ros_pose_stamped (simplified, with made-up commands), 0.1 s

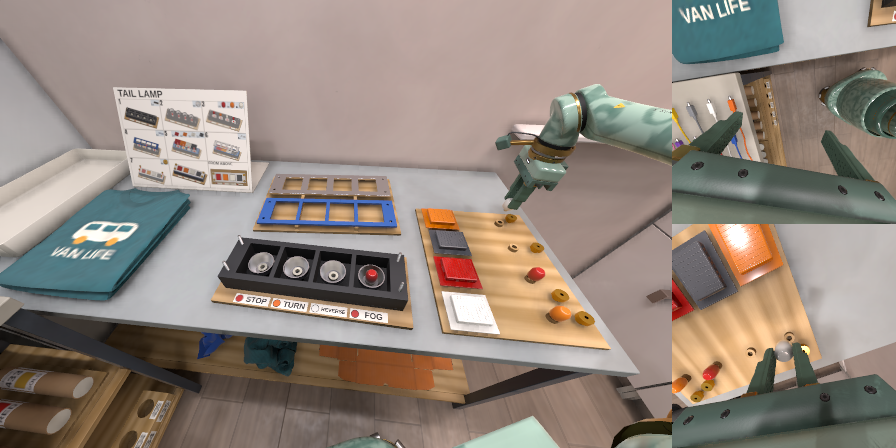R 517 -559 882, 0 0 -100, 86 -50 0, 24. L 425 444 994, 0 0 -100, -66 -75 -1, 110. Base. Head -14 46. Camera 203 -20 1243, 68 -17 -72, -25 -97 0
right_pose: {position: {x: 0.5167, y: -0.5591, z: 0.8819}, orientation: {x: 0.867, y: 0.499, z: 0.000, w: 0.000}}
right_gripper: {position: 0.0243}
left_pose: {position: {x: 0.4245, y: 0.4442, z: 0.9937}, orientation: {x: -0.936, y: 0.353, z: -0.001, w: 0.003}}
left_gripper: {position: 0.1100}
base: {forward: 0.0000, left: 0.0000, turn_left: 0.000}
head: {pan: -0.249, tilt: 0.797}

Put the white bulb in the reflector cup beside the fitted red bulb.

right_pose: {position: {x: 0.5109, y: -0.5069, z: 0.9013}, orientation: {x: 0.867, y: 0.499, z: -0.001, w: 0.000}}
right_gripper: {position: 0.0183}
left_pose: {position: {x: 0.4245, y: 0.4445, z: 0.9935}, orientation: {x: -0.936, y: 0.353, z: -0.001, w: 0.002}}
base: {forward: -0.0001, left: -0.0001, turn_left: 0.000}
